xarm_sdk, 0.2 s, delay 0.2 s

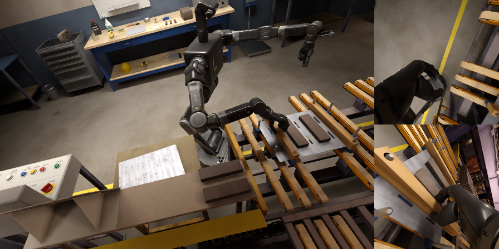R 523 -322 220, 24 -23 -94, 81 58 6, 23, tips 15 27 124, 23 64 126, 6 65 125, -10 43 56, -22 42 51. L 606 235 310, -3 -65 -76, 2 -76 65, 28, tips 15 -26 124, 24 -68 125, 6 -68 125, -10 -40 66, -21 -39 59. Base. Camera 491 -1105 1065, -41 58 -70, 89 41 -18
right.set_servo_cartesian([522.7, -322.5, 220.3, 176.1, 19.3, 124.4])
right.set_gripper_position(201)
right.move_thumb(15.1, 26.8, 124.0)
right.move_index(23.3, 64.4, 125.5)
right.move_middle(5.7, 64.6, 125.0)
right.move_ring(-9.8, 43.4, 55.6)
right.move_little(-22.2, 42.2, 51.0)
left.set_servo_cartesian([606.0, 235.1, 310.5, 139.6, 2.1, -0.5])
left.set_gripper_position(245)
left.move_thumb(14.6, -25.5, 124.3)
left.move_index(23.8, -68.2, 125.2)
left.move_middle(6.2, -68.2, 125.2)
left.move_ring(-9.9, -40.2, 66.0)
left.move_little(-21.2, -39.4, 59.1)
base.move(0.0, 0.0, 0.0)

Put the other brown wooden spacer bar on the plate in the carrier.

right.set_servo_cartesian([522.0, -322.6, 192.6, 176.1, 19.4, 124.4])
right.set_gripper_position(76)
right.move_thumb(15.1, 31.8, 123.0)
right.move_index(23.4, 61.4, 124.5)
right.move_middle(5.7, 62.6, 124.0)
right.move_ring(-9.9, 42.7, 55.7)
right.move_little(-21.6, 41.3, 50.7)
left.set_servo_cartesian([606.0, 235.2, 310.5, 139.5, 2.1, -0.5])
left.set_gripper_position(248)
left.move_thumb(14.8, -25.6, 124.3)
left.move_index(23.5, -69.0, 125.2)
left.move_middle(6.2, -67.5, 125.2)
left.move_ring(-10.0, -40.2, 65.6)
left.move_little(-20.9, -39.5, 59.1)
